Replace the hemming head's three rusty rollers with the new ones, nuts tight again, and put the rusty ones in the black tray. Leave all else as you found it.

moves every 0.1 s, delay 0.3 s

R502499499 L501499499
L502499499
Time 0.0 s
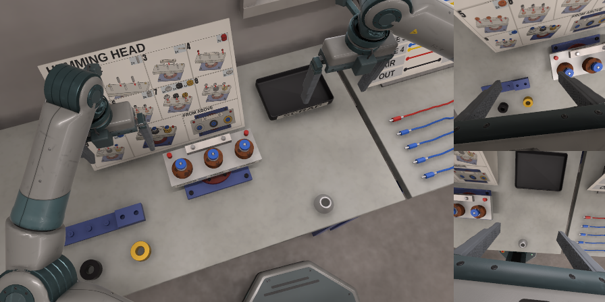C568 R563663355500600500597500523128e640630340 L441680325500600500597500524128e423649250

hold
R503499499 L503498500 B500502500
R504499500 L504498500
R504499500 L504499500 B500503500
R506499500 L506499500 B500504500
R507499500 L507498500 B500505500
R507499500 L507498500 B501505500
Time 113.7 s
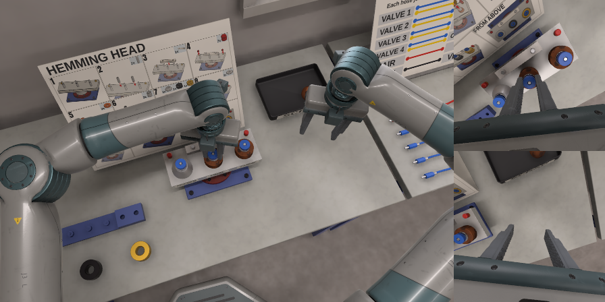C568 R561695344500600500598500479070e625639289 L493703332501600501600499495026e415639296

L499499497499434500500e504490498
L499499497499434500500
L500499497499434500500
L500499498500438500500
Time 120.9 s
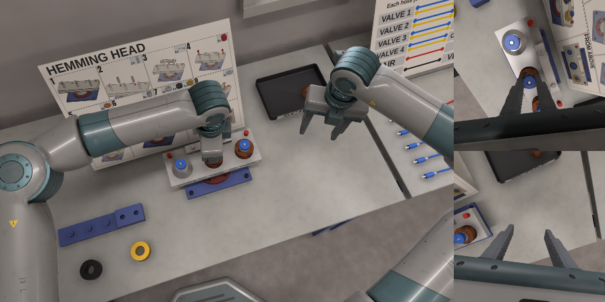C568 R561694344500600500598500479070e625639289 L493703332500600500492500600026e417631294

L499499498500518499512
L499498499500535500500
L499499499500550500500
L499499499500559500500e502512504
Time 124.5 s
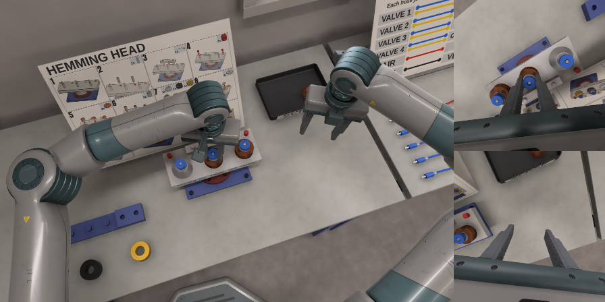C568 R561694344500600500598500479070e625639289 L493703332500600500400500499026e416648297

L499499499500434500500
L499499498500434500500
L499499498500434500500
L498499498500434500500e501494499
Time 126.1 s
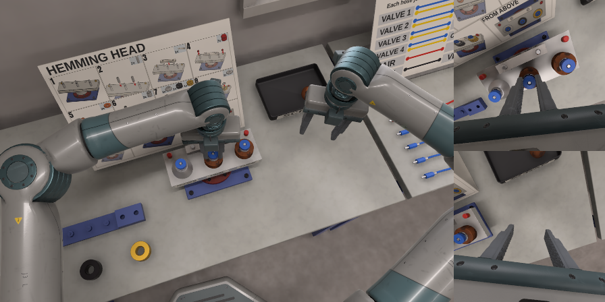C568 R561695344500600500598500479070e625639289 L493703332500600501597500524026e416638296

L499499497500435499500
L499499498500435500500e504488497
L500499498499438500500
L500499498500456500500
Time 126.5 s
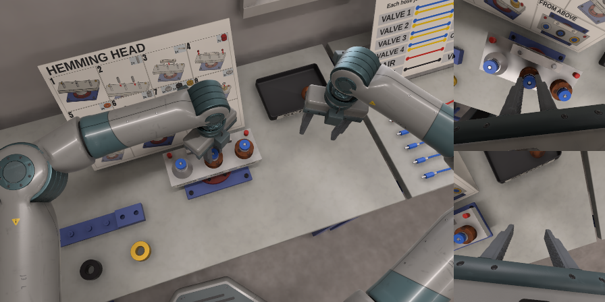C568 R561694344500600500598500479070e625639289 L493703332500600501558499582026e416635295

hold
hold
hold
hold
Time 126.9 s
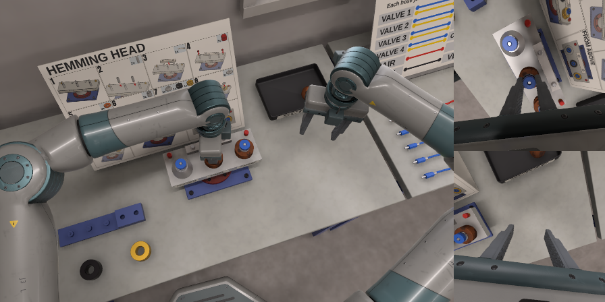C568 R561694344500600500598500479070e625640289 L493703332500600500495500600026e417631294

L500499498500508499515
L500499498500518499512
L499499499500535500500
L498499499500549500500e501509503
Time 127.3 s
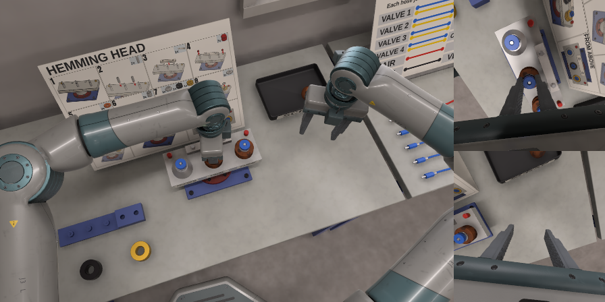C568 R561694344500600500598500479070e625640289 L493703332500600500494500600029e417631294

L499499499500558500500
L499499499500562500500
L499500498500563500500
L500499498501563500500e502511503
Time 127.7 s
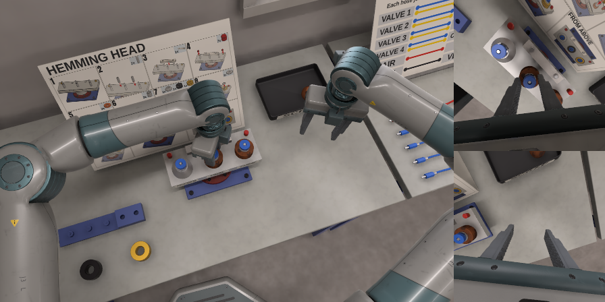C568 R561694344500600500598500479070e625640289 L493703332501600500538500593038e416633294

L499499499501562500500
L499499499501563500500
L499499499500563500500e502509502
L499499498500563500500
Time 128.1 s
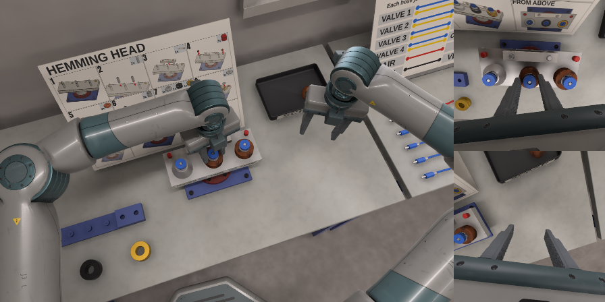C568 R561695344500600500598500479070e625639289 L493703332501600500592499539038e416637295

L500499498500563500500
L500500498501563500500
L499499499501562500500e503507502
L499499499501562500500
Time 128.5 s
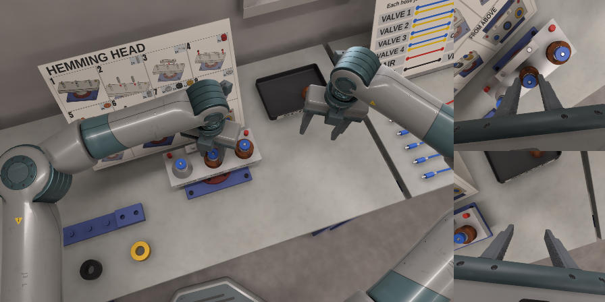C568 R561694344500600500598500479070e625639289 L493703332501600500589499455038e415641296

L499499499501563500500
L499500498501563500500
L499499499501563500500e502505501
L499499499500563500500
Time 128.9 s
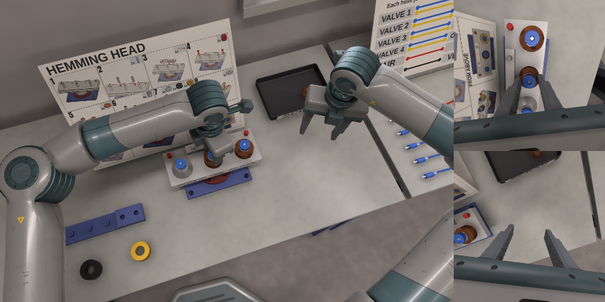C568 R561694344500600500598500479070e625639289 L493703332501600500541500409038e415643296

L499499499500563500500
L500499498501563500500
L499500498501562500500e502505501
L499499499501562500500
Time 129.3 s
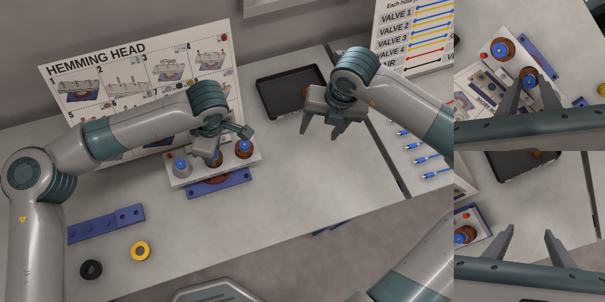C568 R561695344500600500598500479070e625639289 L493703332501600500465500406038e415645297

L499499499501563500500
L500499499500563500500
L500499498500563500500e504503501
L499499499500560500500
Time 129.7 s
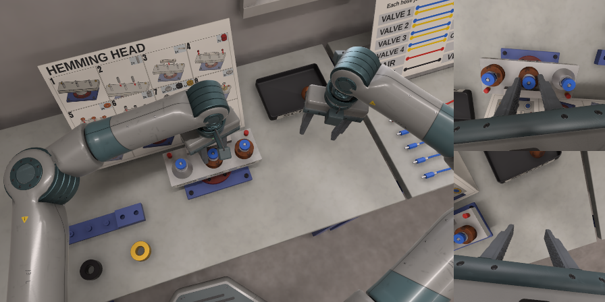C568 R561694344500600500598500479070e625639289 L493703332501600500409500458038e416647297

L499499499501547500500
L499499499501527500484
L499499498500492500500
L499499498500461499500
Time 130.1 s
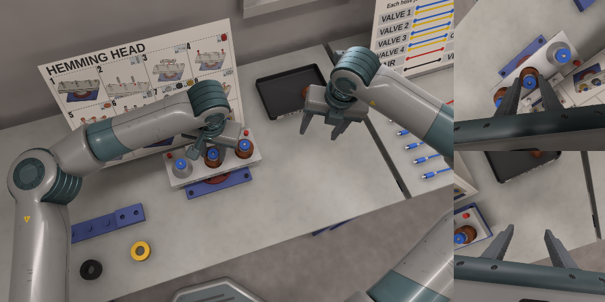C568 R561695344500600500598500479070e625639289 L493703332500600500405500532038e416648297

L499499498500442500500e502496500
L499499498500435500494
L499499498500434500500
L499499498500434500500e500496499
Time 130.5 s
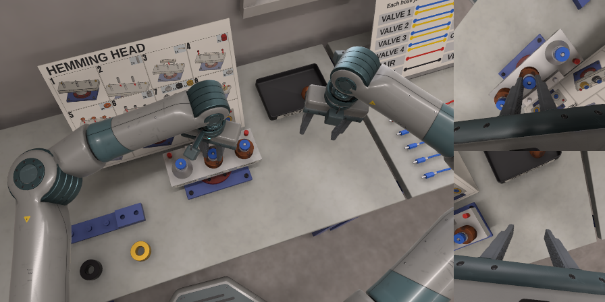C568 R561695344500600500598500479070e625639289 L493703332500600500402500518026e416649297

L499499498500434500500
L499499498500434500500
L499499498500434500500e503495500
L499499498500434500500
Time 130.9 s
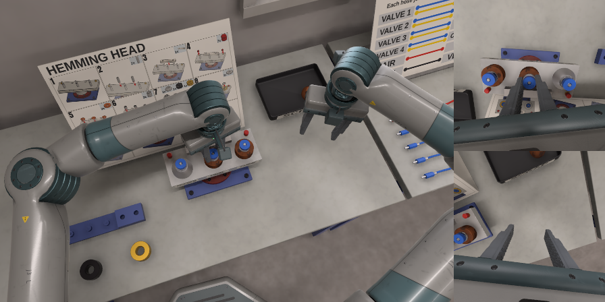C568 R561695344500600500598500479070e625639289 L493703332500600500419501441026e416647297

L499499498500434500500
L499499498499434499500e500495499
L499499498499434499500
L499499498500434500500
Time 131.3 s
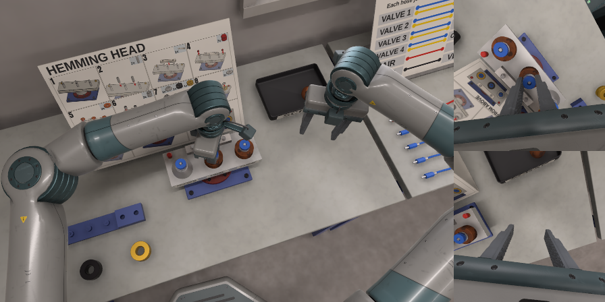C568 R561694344500600500598500479070e625639289 L493703332500600501488501401026e416645297

L499499498499435500500
L499499498499435500500e502493499
L499499498499434500500
L499499497499434500500
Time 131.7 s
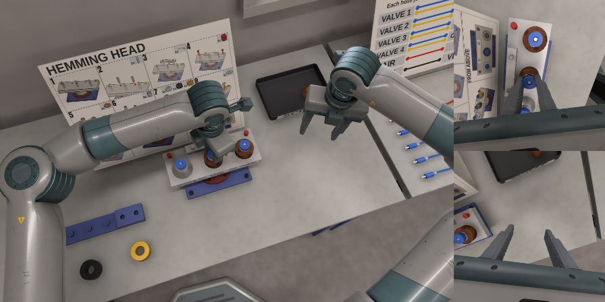C568 R561695344500600500598500479070e625639289 L493703332500600501571500430026e416642296

L499499497499434500500e502491498
L499499497500434500500
L499499497500434500500
L499499498500434499500
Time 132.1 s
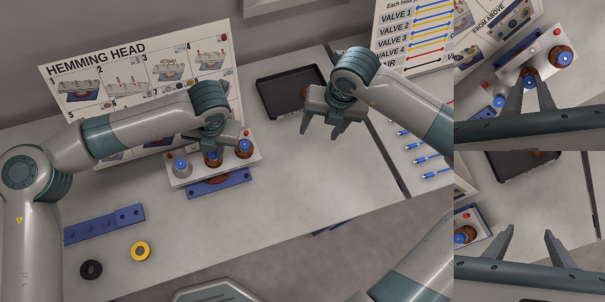C568 R561695344500600500598500479070e625639289 L493703332500600500600500493026e416640296

L499499498499434499500e501492498
L499499498499434499500
L499499498500434500500
L500499498500438500500
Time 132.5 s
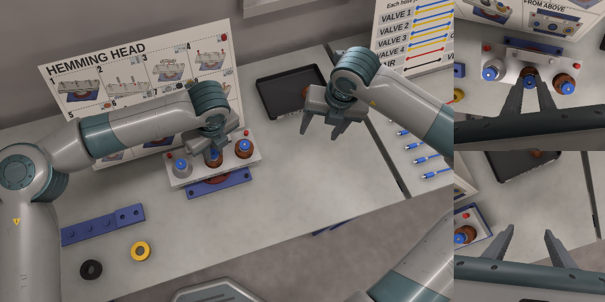C568 R561694344500600500598500479070e625639289 L493703332500600500573499568026e416636295

L499497498500457500500
hold
L499496498500494500500
hold
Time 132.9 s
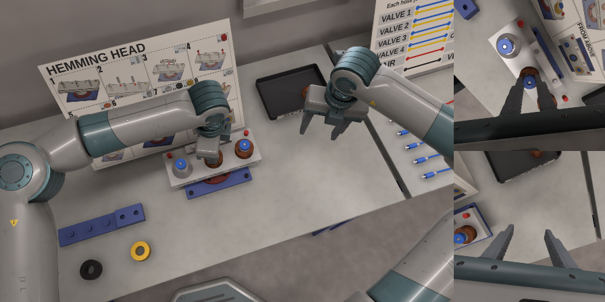C568 R561694344500600500598500479070e625639289 L493703332500600500503500600026e416633294

hold
L500499499
hold
L499499499500500500514
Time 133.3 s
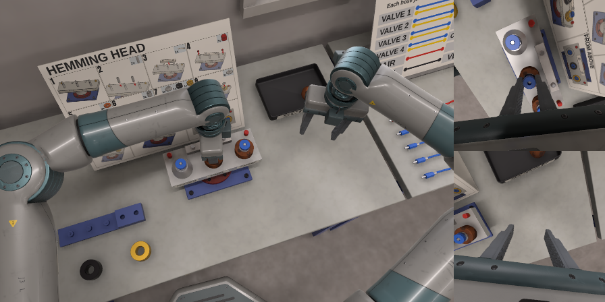C568 R561694344500600500598500479070e625639289 L493702332500600500492500600026e416631294

L499499499500500500512
hold
hold
L499500498
L499504499
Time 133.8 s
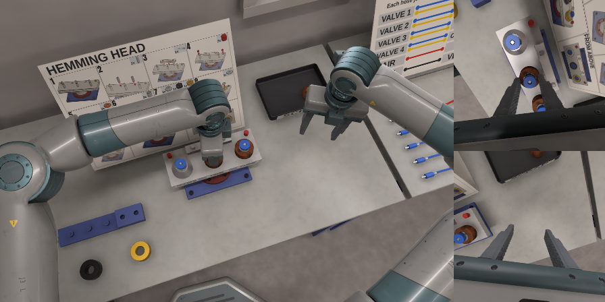C568 R561694344500600500598500479070e625639289 L493702332500600500493500600038e417632294

L500508499
L500508499e503503501
L500505499
hold
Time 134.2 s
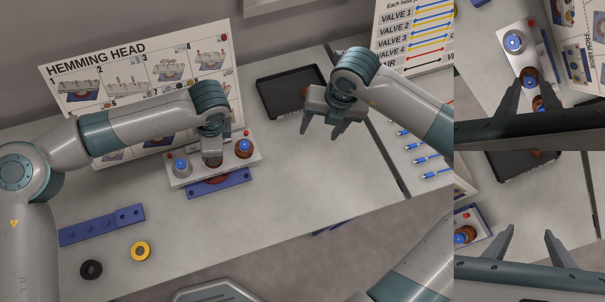C568 R561694344500600500598500479070e625639289 L493703332500600500493500600038e416632294

hold
hold
L499499499500500500486
hold
hold
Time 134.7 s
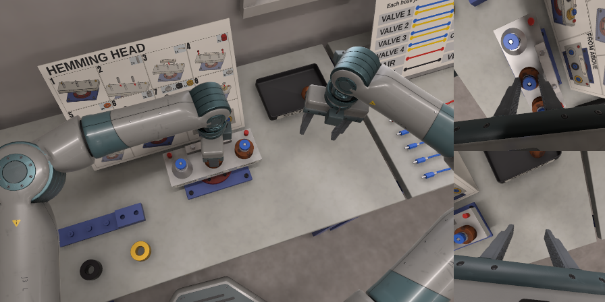C568 R561694344500600500598500479070e625640289 L493705332500600500493500600038e417632294

L499499498501500500493
hold
L499499499500500500504
hold
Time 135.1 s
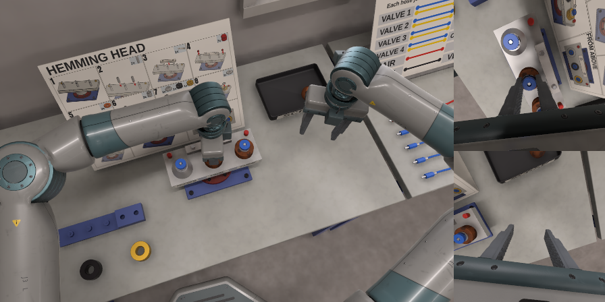C568 R561694344500600500598500479070e625639289 L493705332500600500493500600028e417632294

hold
hold
hold
hold
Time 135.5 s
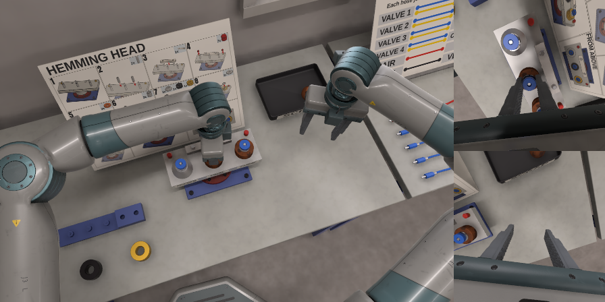C568 R561694344500600500598500479070e625639289 L493705332500600500493500600028e417632294

L499491498
L499483498
L496476499501500499500
L491475499
L477479501
L463484503
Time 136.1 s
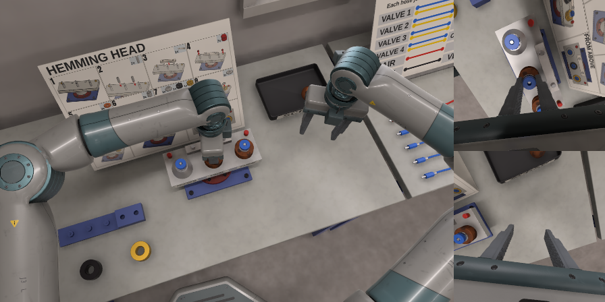C568 R561695344500600500598500479070e625640289 L493702332500600500493500600028e417631294

L448490505
L440493505e456499489
L436495505
L435496505
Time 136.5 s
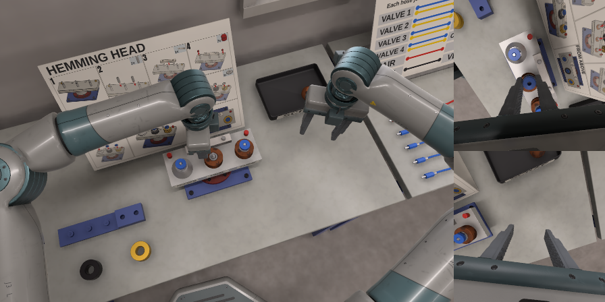C568 R561694344500600500598500479070e625639289 L484695333501600501493499600028e411628292

L435497506
R499499498 L435498506
R492499498 L435498506e461505483
R483498496500499500496 L435499506e464503482
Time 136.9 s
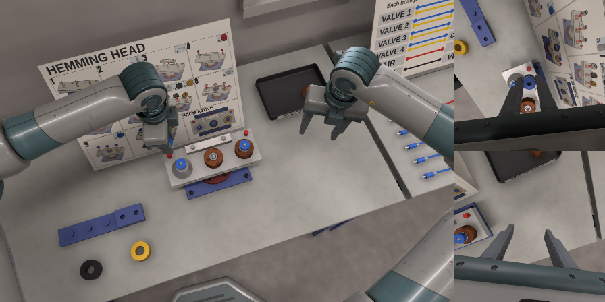C568 R561694344500600500598500479070e625640289 L459694336501600501493499600028e389628285

R469497493500498500500 L434499506
R458497491500497500500 L434499506
R448497489500496500500 L434499506
R442497489500495500500e465487528 L435499506
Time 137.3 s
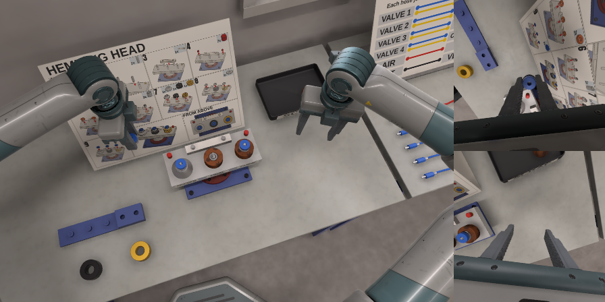C568 R558694344500600500598500480070e624639290 L439693338501600500493500600028e378629280

R439497488500495500500e460485529 L435500506500500501500
R439497488500496500500e458485528 L435500506
R439498487500496501500e456488527 L435500505
R439499488500496501500e455490526 L435500506
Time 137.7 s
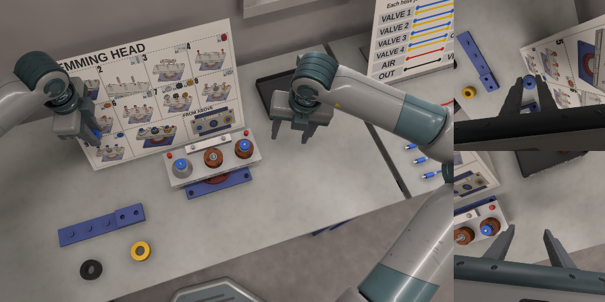C568 R539694340501600500599499485066e615636298 L416693341501600500493500600028e366632273

R439501488500495501500e451492526 L436500506
R439502488500495501500e449492524 L436501506
R443505488500496501500 L439501505
R448507489500496501500 L443501505
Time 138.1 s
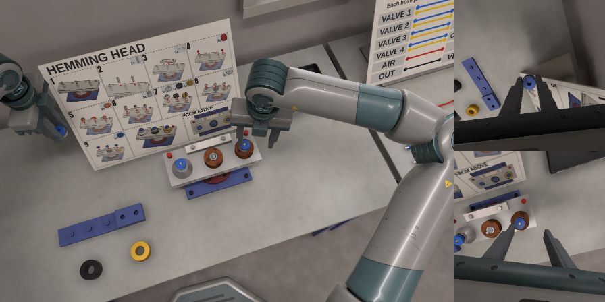C568 R518693336501600500599499490066e600630307 L392694344501600500493500600028e357634267

R462509492 L455500504
R475510495500498501500 L469499503
R488507497 L484499501
hold
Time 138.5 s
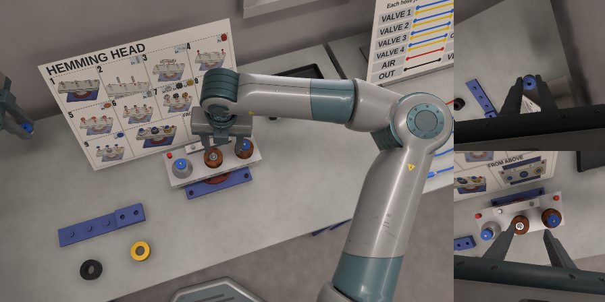C568 R496696333501600500600499496066e579628316 L369695346501600500493500600028e353637263

hold
L501498498
hold
hold
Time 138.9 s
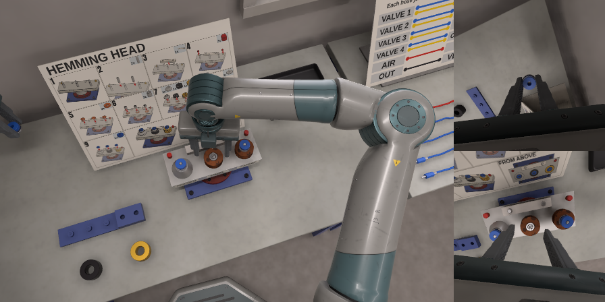C568 R493698332500600500600500496066e577629318 L365695347500600500493500600028e352638262

hold
R502500499 L502498499
L503498500
hold
R502499499
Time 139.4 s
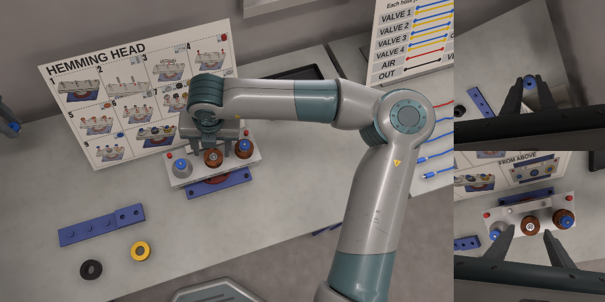C568 R493698332500600500600500496066e577629318 L364695347500600500493500600028e352638262

hold
hold
hold
R500504499
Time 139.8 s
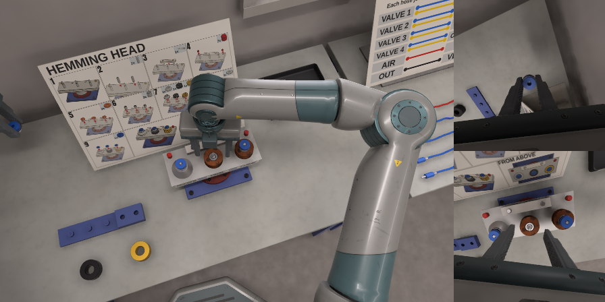C568 R493698332500600500600500496066e577629318 L365694347500600500493500600028e352638263

R500510499
R500519500
R501524500
R501523500e497511504
R501518499
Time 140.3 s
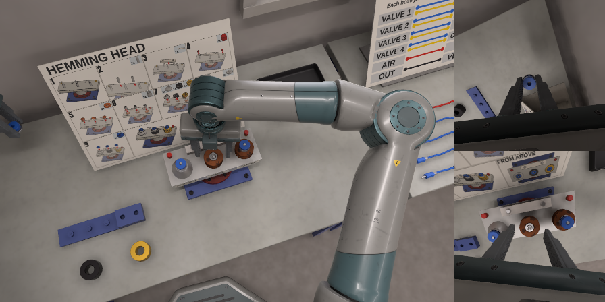C568 R493700332500600500600500496066e577630318 L365694347500600500493500600028e352638263

R501511499
hold
R501502499
hold
